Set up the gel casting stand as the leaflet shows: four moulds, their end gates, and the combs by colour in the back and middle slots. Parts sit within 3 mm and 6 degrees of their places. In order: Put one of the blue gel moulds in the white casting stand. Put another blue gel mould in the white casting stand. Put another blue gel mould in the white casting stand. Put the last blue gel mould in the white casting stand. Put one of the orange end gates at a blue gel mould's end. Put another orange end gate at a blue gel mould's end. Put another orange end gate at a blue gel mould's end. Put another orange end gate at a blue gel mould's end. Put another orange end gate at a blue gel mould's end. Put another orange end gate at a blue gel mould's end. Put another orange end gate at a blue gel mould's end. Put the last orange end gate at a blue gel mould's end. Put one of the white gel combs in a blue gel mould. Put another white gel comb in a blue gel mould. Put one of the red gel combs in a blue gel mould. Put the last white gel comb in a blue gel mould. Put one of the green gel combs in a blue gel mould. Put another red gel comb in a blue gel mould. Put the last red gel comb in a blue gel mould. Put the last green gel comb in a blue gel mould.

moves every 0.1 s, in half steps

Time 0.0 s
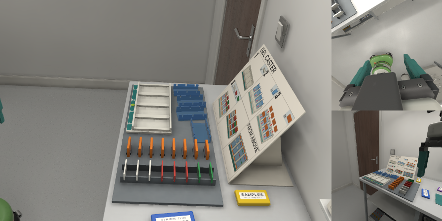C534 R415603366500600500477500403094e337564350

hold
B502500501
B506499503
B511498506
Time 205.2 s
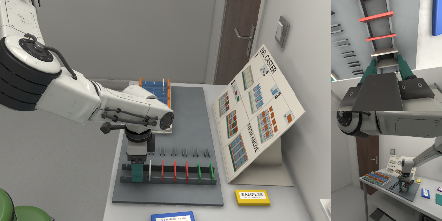C534 R487669414500600500501500400059e446563360

hold
hold
hold
hold
hold
hold
hold
hold
hold
hold
hold
hold
hold
hold
hold
hold
hold
hold
R500488502
hold
hold
hold
hold
hold
hold
hold
hold
hold
hold
hold
hold
hold
hold
hold
hold
hold
hold
hold
hold
R500488500
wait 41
R498488501
hold
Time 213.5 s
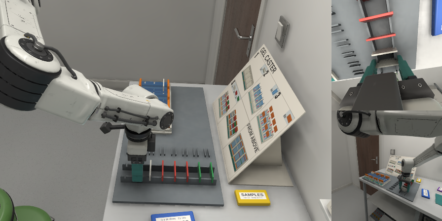C534 R487669414500600500501500400059e446563360

hold
hold
hold
hold
hold
R500488500
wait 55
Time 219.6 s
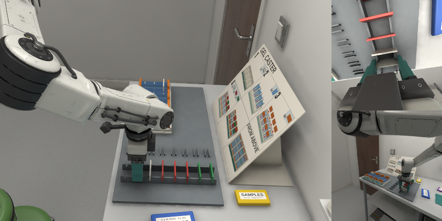C534 R487669414500600500501500400059e446563360

hold
hold
hold
hold
hold
hold
Re496498499
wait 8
R498486501
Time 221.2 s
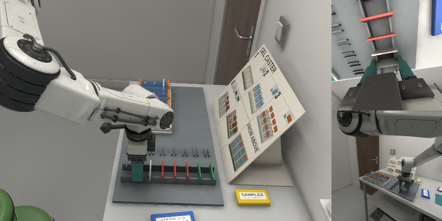C534 R487669414500600500501500400059e445564360

hold
hold
R500490500
hold
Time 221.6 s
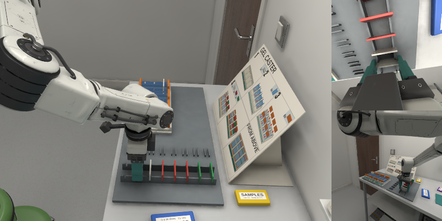C534 R487668414500600500501500400059e445563360

hold
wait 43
R498488501
hold
hold
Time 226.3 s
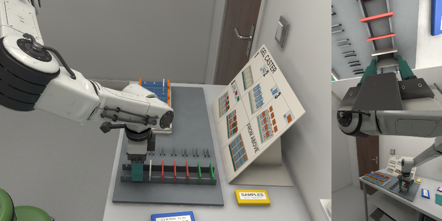C534 R487668414500600500501500400059e445563360

hold
hold
hold
R500488500
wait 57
R498488500
hold
hold
hold
hold
hold
hold
hold
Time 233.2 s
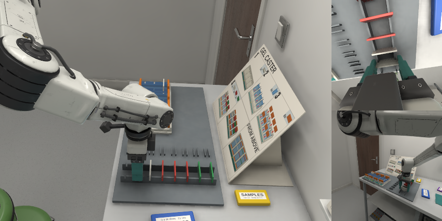C534 R487668414500600500501500400059e445563360

hold
hold
hold
hold
hold
hold
hold
hold
hold
hold
hold
hold
hold
R500488500
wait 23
R498488500
hold
hold
hold
hold
hold
hold
hold
hold
hold
hold
hold
hold
hold
hold
hold
hold
hold
hold
hold
hold
R500488500
hold
hold
hold
hold
hold
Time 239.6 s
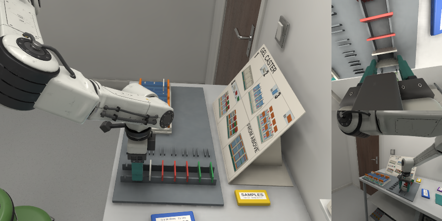C534 R487668414500600500501500400059e445563360

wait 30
R498488500
hold
hold
hold
hold
hold
hold
hold
hold
hold
hold
hold
hold
hold
hold
hold
hold
hold
hold
hold
R500488500
hold
hold
hold
hold
hold
hold
hold
hold
hold
hold
hold
hold
hold
hold
hold
hold
hold
hold
hold
hold
hold
hold
hold
hold
hold
hold
hold
hold
hold
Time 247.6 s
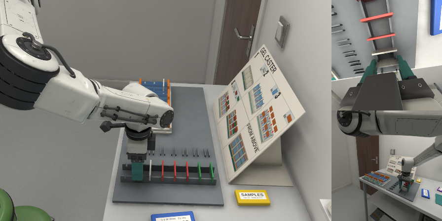C534 R487668414500600500501500400059e445563360

hold
hold
hold
R498488500
hold
hold
hold
hold
hold
hold
hold
hold
hold
hold
hold
hold
hold
hold
hold
hold
hold
hold
hold
hold
R500488500
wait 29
R498488501
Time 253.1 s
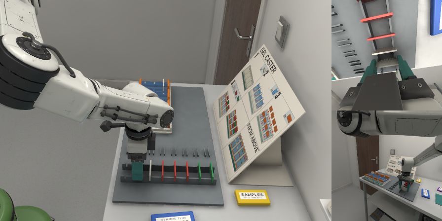C534 R487668414500600500501500400059e445563360

hold
hold
hold
hold
R500488500
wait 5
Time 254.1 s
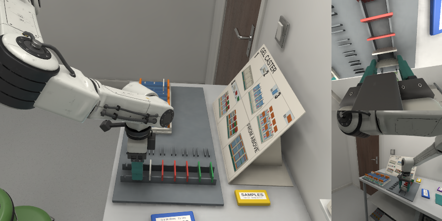C534 R487667414500600500501500400059e445562360

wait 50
R498488500
hold
hold
hold
hold
hold
hold
hold
hold
hold
hold
hold
hold
hold
hold
hold
hold
hold
hold
hold
hold
hold
hold
hold
hold
hold
R500488500
hold
hold
hold
hold
hold
hold
hold
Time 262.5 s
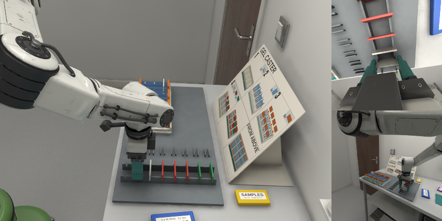C534 R487667414500600500501500400059e445562360

hold
hold
hold
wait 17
R498488500
